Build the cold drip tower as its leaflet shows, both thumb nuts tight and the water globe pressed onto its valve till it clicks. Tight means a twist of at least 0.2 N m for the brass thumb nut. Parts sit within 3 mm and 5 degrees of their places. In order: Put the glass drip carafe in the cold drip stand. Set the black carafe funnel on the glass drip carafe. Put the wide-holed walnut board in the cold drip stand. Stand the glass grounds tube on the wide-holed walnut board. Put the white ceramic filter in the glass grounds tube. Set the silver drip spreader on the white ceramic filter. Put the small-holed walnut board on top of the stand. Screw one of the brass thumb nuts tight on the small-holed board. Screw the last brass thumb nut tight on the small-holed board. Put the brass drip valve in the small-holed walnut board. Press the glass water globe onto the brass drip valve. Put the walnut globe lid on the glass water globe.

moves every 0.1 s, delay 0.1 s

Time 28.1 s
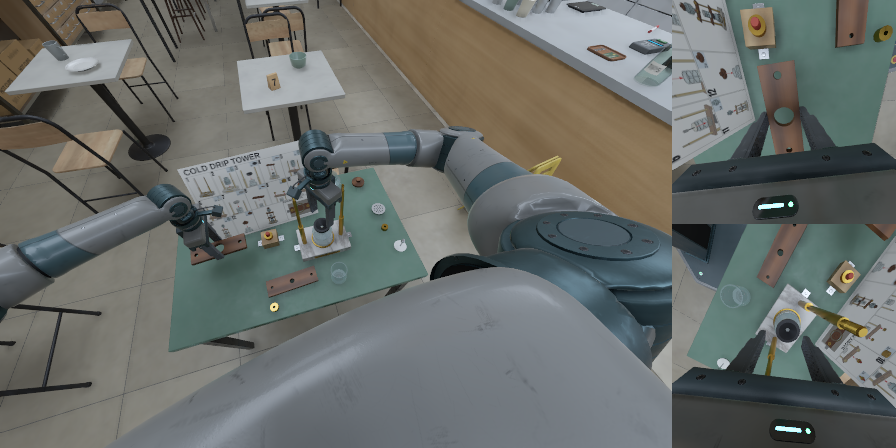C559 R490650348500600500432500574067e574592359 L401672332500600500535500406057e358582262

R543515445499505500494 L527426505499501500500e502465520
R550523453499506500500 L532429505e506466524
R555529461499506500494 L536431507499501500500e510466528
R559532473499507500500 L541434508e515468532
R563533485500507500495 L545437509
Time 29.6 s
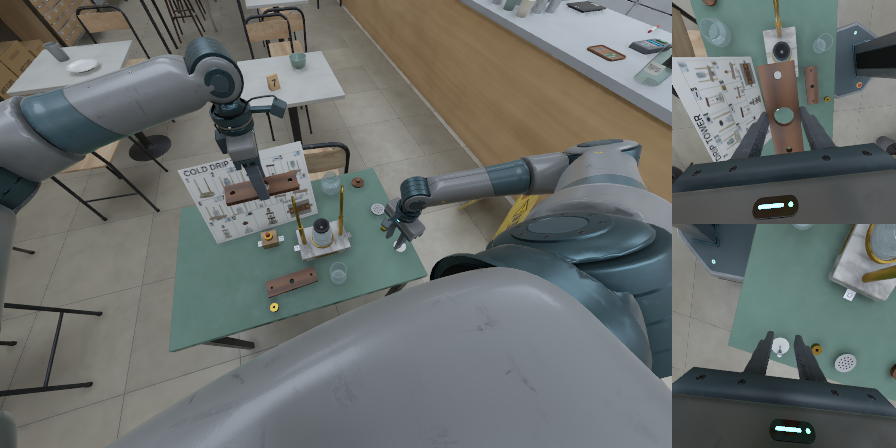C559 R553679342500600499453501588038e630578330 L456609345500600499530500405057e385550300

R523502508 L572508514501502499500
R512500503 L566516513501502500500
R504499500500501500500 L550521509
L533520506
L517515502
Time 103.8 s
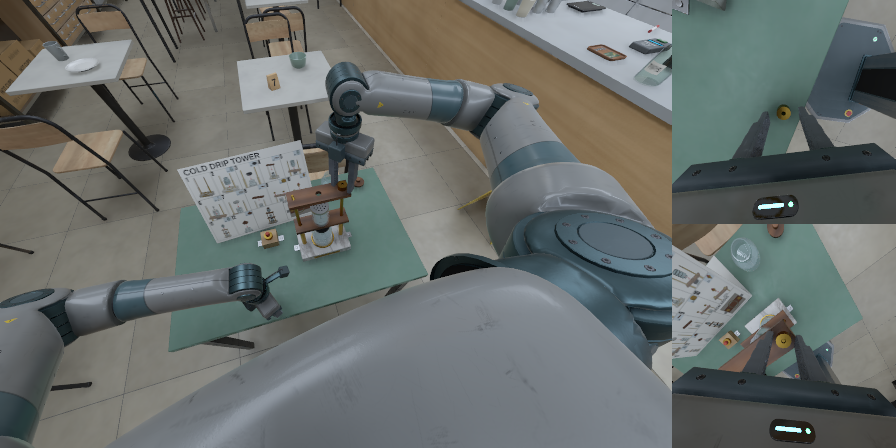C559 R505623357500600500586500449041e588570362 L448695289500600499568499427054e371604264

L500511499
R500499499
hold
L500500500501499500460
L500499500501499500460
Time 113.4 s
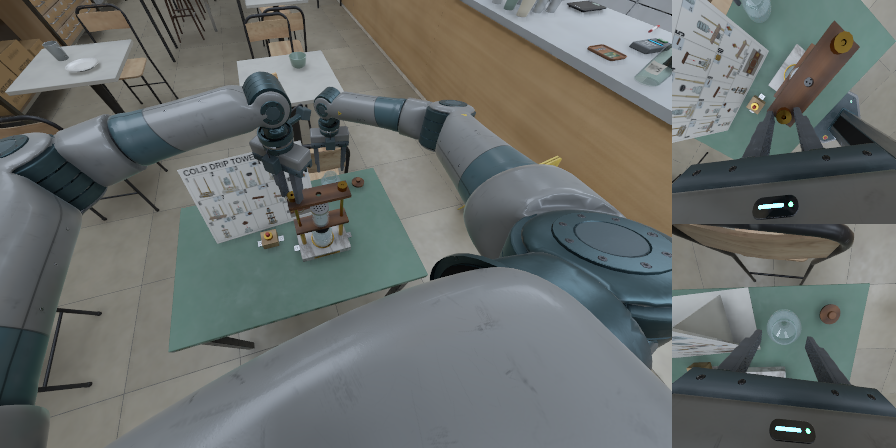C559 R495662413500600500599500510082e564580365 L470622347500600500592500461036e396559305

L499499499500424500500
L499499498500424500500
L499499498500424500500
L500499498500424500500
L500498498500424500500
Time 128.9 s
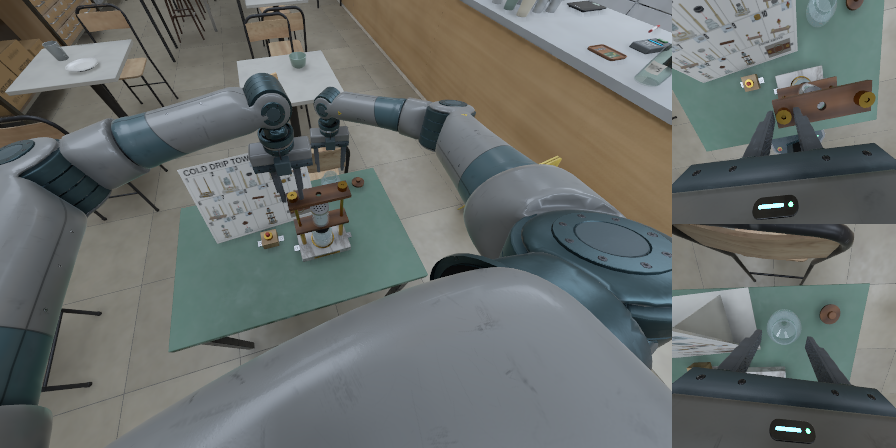C559 R495662413500600500599500510082e564580365 L470623347500600500595500531036e397561305

L500499498500424500500e500507499
L499499499500424500500
L499499499500423500500
L499499499500427500500
L500499498501446500500
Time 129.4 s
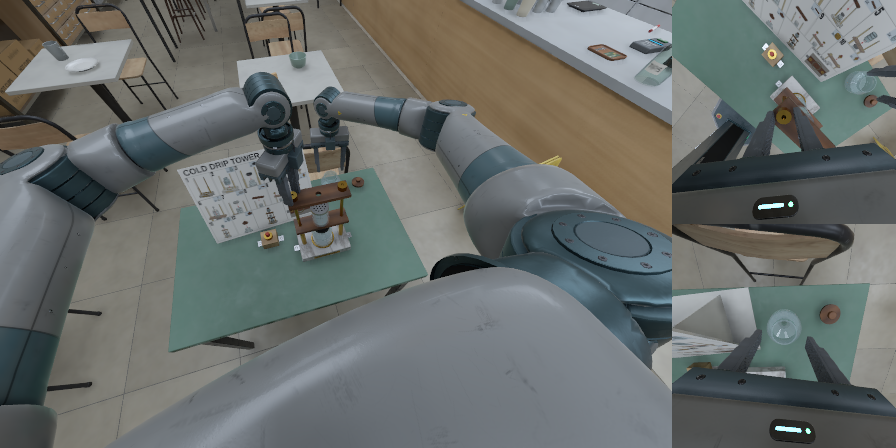C559 R495662413500600500599500510082e564580365 L470622347500600500522500597036e397563305

hold
L500499498
L500499499500495500475
hold
hold
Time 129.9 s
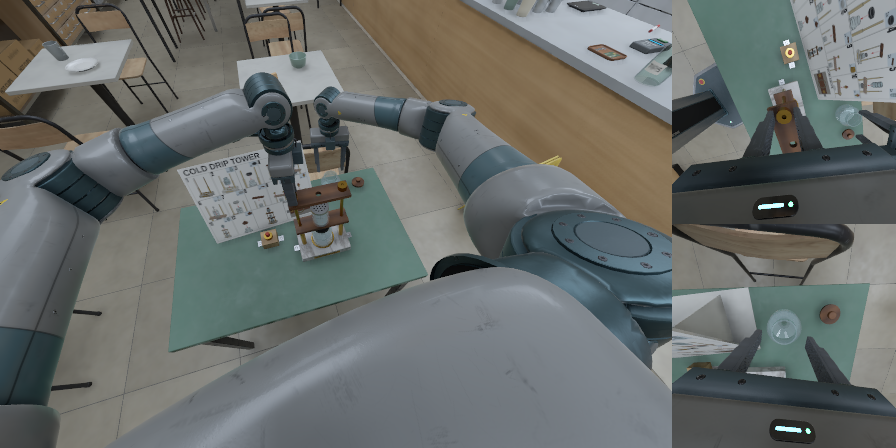C559 R495662413500600500599500510082e564580365 L470622347500600500485500599036e398566305

hold
hold
hold
L499499498501504500500
L499499498501523500500
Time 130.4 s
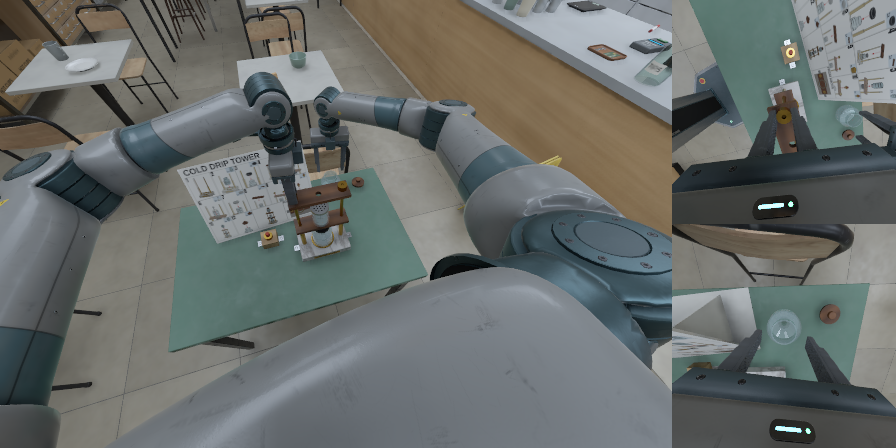C559 R495662413500600500599500510082e564580365 L470622347500600500485500599026e398566305

L499499498500545500500
L499499498500562499500e497491500
L499499499500571499500
L499499499500574499500
L499499499500575500500
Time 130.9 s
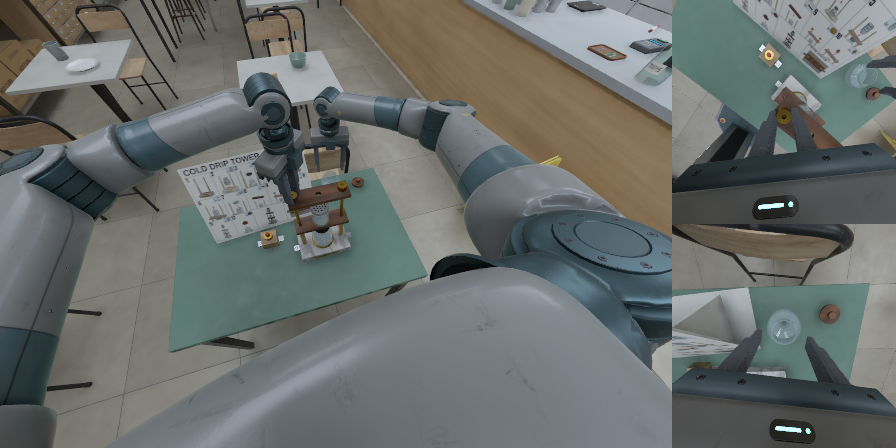C559 R495662413500600500599500510082e564580365 L470623347500600500549500587026e397563305

L499499499501575500500
L500499499501576500500e499490501
L500499499501576500500
L500499499500576500500
L500499499500576500500
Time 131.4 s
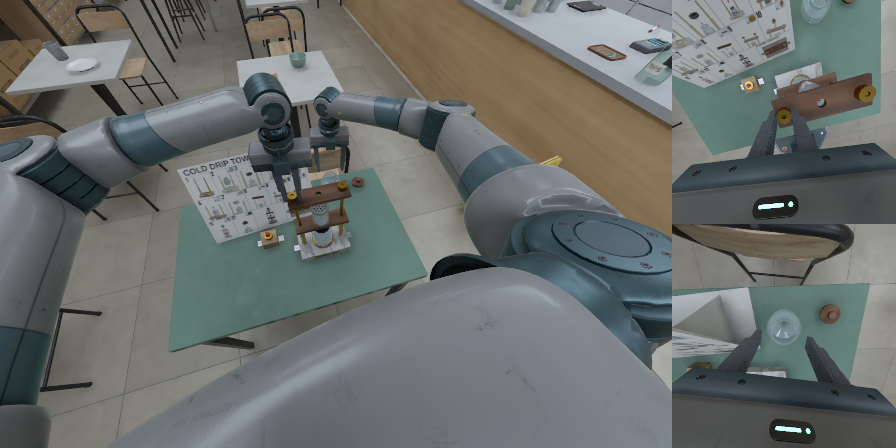C559 R495662413500600500599500510082e564580365 L470623347500600500600500504026e397560305

L500499499500576500500
L500499499500575499500
L500499499500575499500e499494500
L500499499500575500500
L500499499500576500500
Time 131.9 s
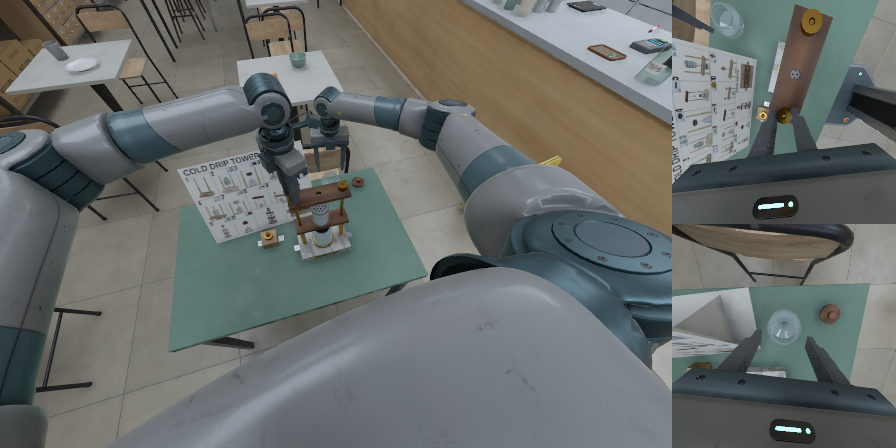C559 R495662414500600500599500510082e564580365 L470623347500600500556500417026e396558305

L500499499500576500500
L500499499500576500500
L500499498500576500500
L500499498500576500500e501495501
L500499498500576500500
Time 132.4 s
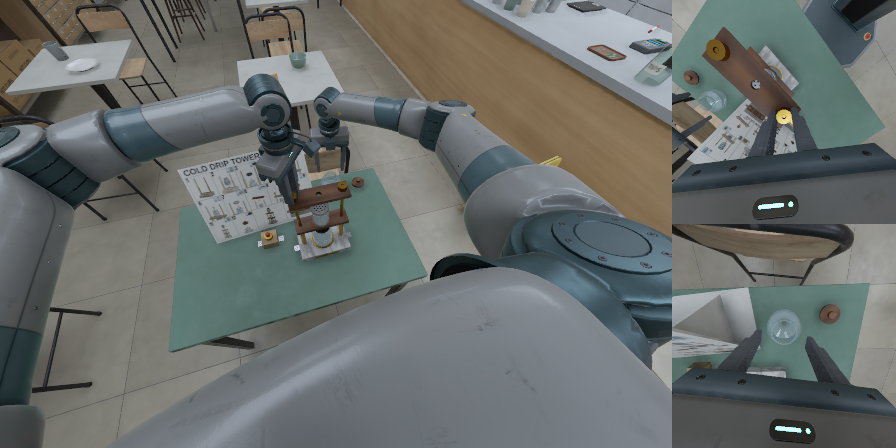C559 R495663413500600500599500510082e564580365 L470623347500600500458500409026e396556305

L500499498500576500500
L500499498500575500500
L500499498500575500500
L500500498500575500500e503496502
L500500498500576500500
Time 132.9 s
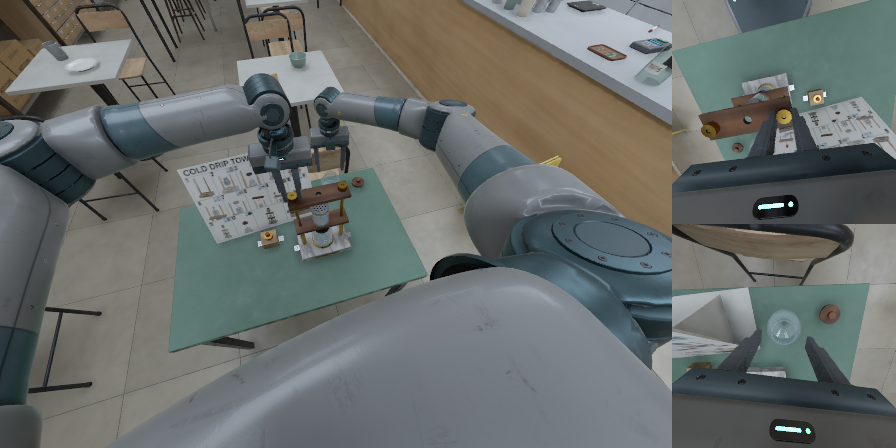C559 R495662413500600500599500510082e564580365 L470623347500600500401500488026e396554305

L500500498500576500500
L500500498500573500500
L500499498500557500500
L500499498500538500510
L499499498500520500500
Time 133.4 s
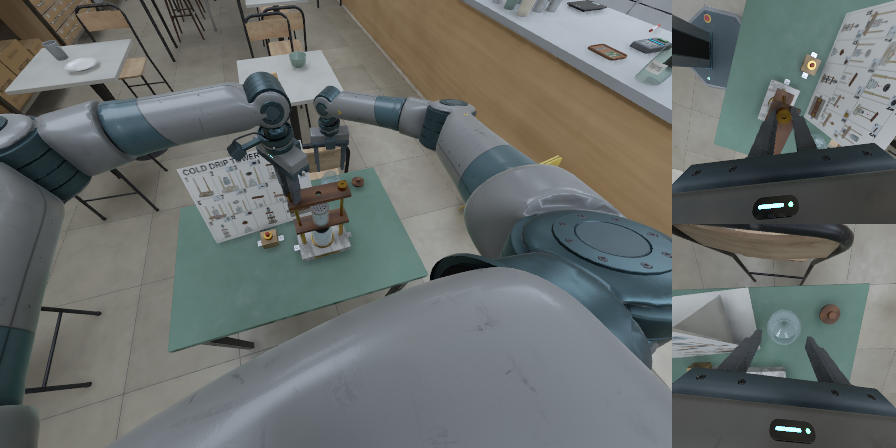C559 R495662413500600500599500510082e564580365 L470622347500600500431500573027e396552305

hold
L499499499
hold
hold
hold
L500499498500478500500e502499501
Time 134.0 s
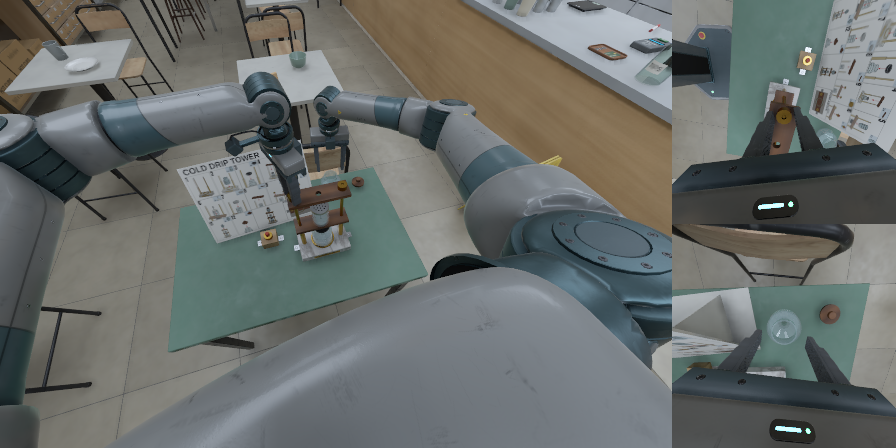C559 R495662413500600500599500510082e564580365 L470622347500600500440500580036e396552306

L500499498500456500500
L499499498500438500500
L499499499500430500500
L499499499500427500500
L500499499500426500500e502503501
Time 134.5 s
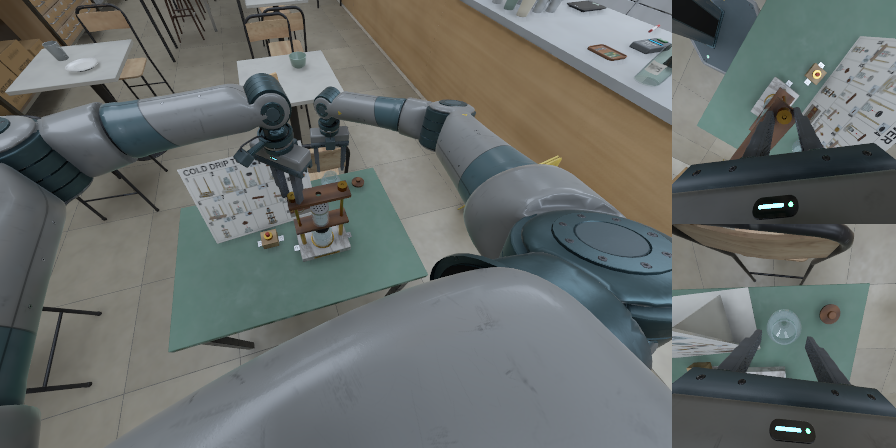C559 R495662413500600500599500510082e564580365 L470623347500600500408500538036e396553305

L500499498500426501500
L500499498500426501500
L500499498500426500500
L499499498500426500500
L499499498500426500500
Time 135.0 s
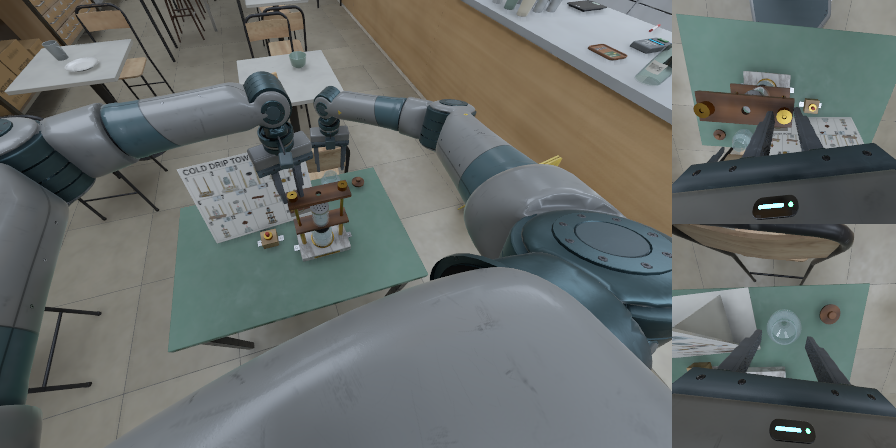C559 R495662413500600500599500510082e564580365 L470622347500600500418500443036e396554306

L499499499500426500500e501504500
L500499499500426500500
L500499499500426500500
L500499498500426500500
L499499498500426500500
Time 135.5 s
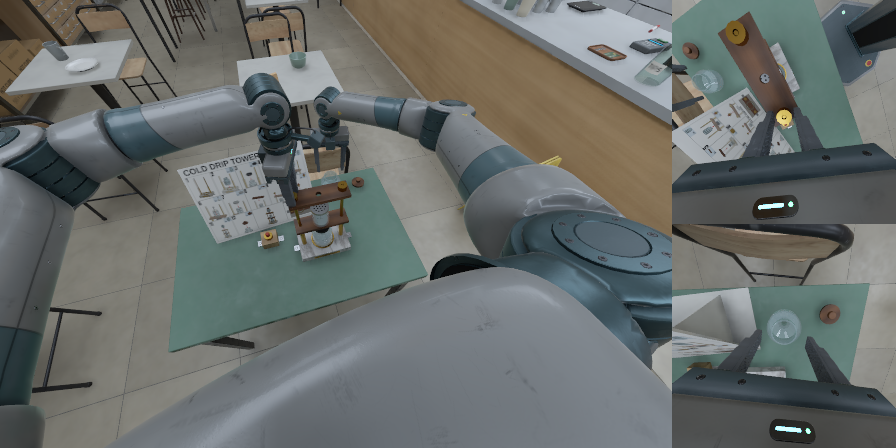C559 R495662413500600500599500510082e564580365 L470623347500600500504500400036e396556305

L499499498500426500500e501505500
L499499499500426500500
L500498499500426500500
L500499499500426500500
L500499498500426500500e501505500
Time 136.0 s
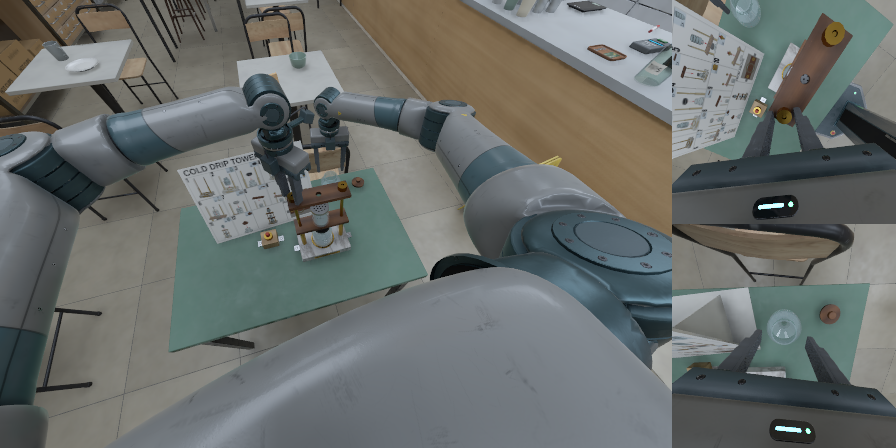C559 R495662413500600500599500510082e564580365 L470623347500600500586500449036e396558305

L500499498500426500500
L500499498500426500500
L500499498500426500500
L499499498500426500500
L499499499500429500500
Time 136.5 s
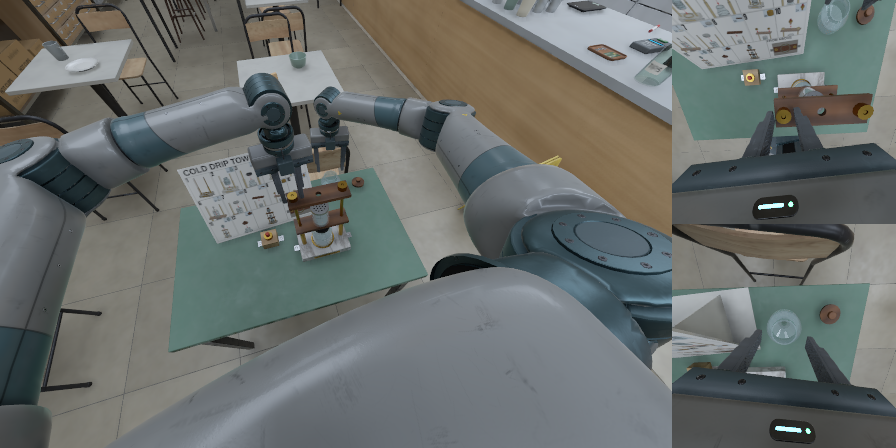C559 R495662413500600500599500510082e564580365 L470623347500600500589500545036e397561305

L499499499500448500500
L500499499500470500500
hold
L500499498500496500474
hold
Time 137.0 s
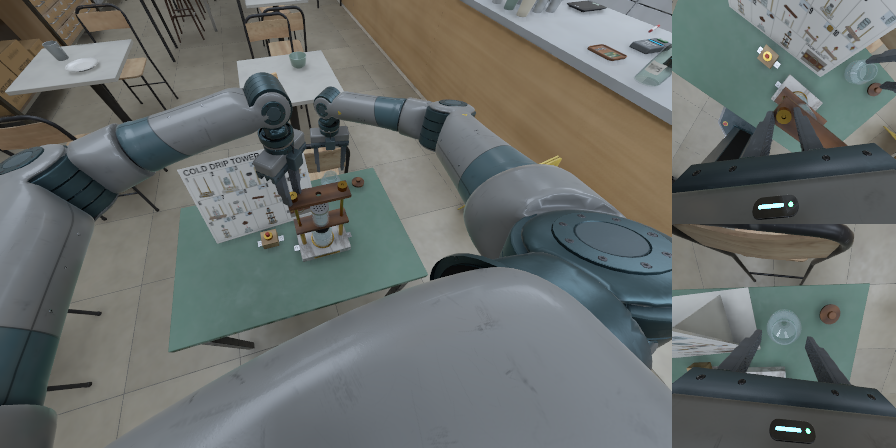C559 R495662413500600500599500510082e564580365 L470623347500600500544500590036e397563305

hold
hold
L499499499500504500500
L499499499500523499500e498494500
L500499499500545499500
L500499499500563499500
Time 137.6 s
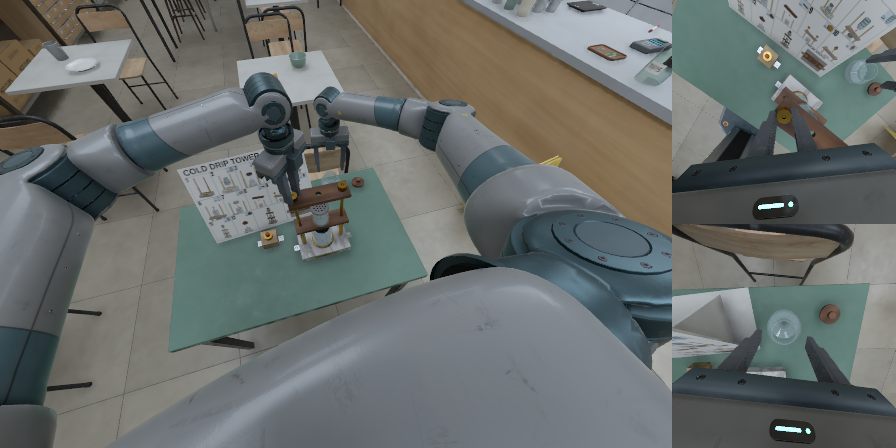C559 R495662413500600500599500510082e564580365 L470622347500600500548500588027e397563305

L500499499501572500500
L500499499501575500500
L500499499501576500500
L500499499500576499500
L500499499500577499500e498491500
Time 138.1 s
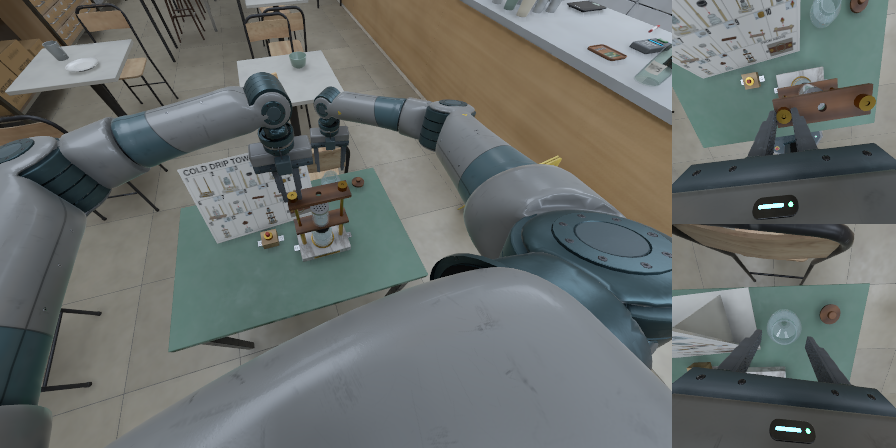C559 R495662413500600500599500510082e564580365 L470622347500600500599500515027e397560305

L500499499500577499500
L500499499500577499500
L500499499500577499500
L500499499500577499500
L500499499500577499500
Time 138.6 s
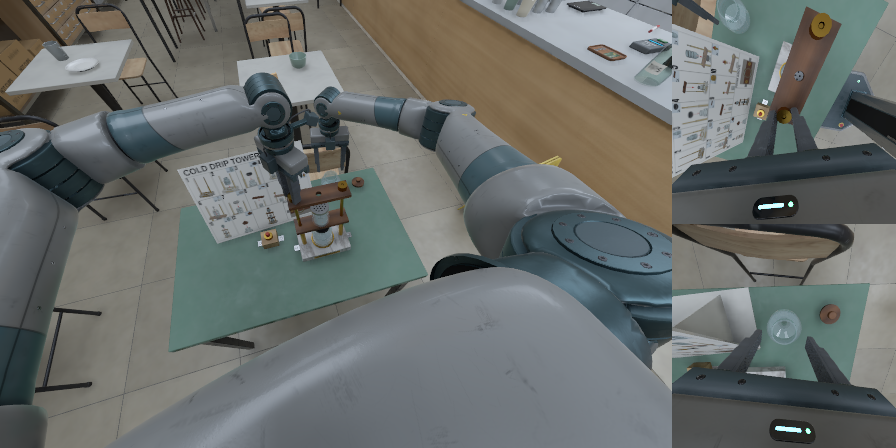C559 R495662414500600500599500510082e564580365 L470623347500600500563500423027e397557306

L500499499500577500500e499494500
L500499499500577500500
L500499498500577500500
L500499498500577500500
L500499498500577500500
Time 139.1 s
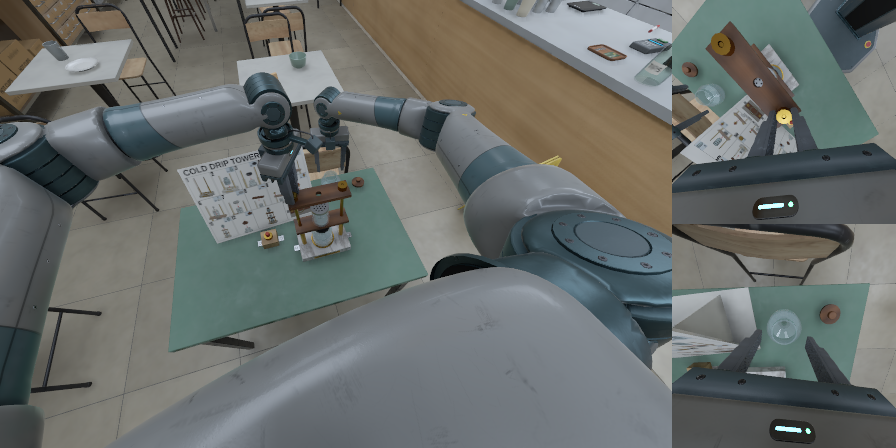C559 R495662413500600500599500510082e564580365 L470623347500600500465500406027e396555306

L500499498500577500500
L500499498500575500500e500497500
L500499498500565500500
L500499498500554500500
L500499498500546500500
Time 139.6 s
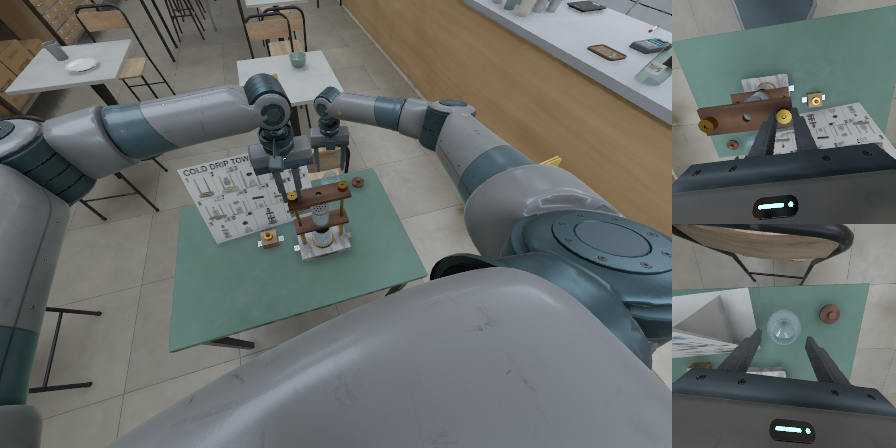C559 R495663413500600500599500510082e564580365 L470623347500600500402500479027e396554305

L500499498500540500500
L500499499500529500500
hold
hold
hold
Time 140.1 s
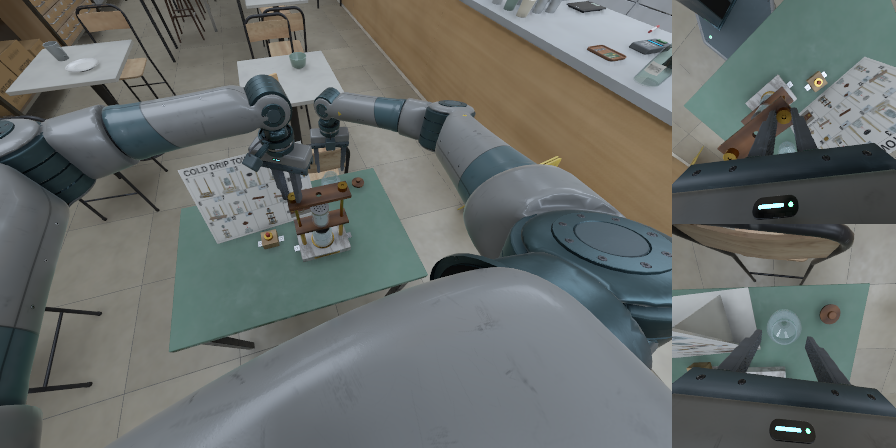C559 R495663413500600500599500510082e564580365 L470623347500600500404500527027e396554306

hold
hold
L500499498500501500514
hold
hold
